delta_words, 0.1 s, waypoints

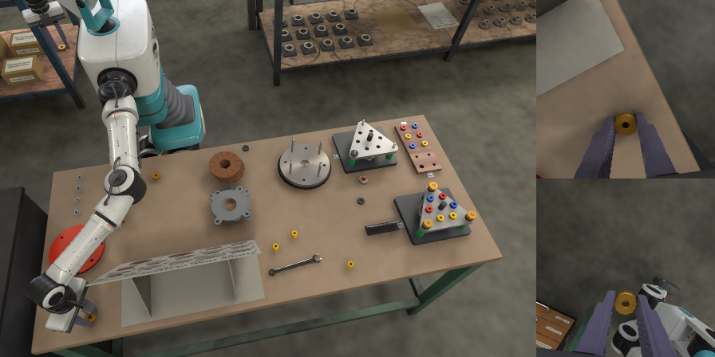R -815 991 1255, 0 100 0, 86 0 50, 29. L -512 1140 257, 0 100 0, -14 0 -99, 29. Base. Camera 1157, 0 84 54, 100 0 0

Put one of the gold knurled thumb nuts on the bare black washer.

R left 7 near 30 ccw 11 close 28 L up 37 tipaway 0 close 29 B500500500
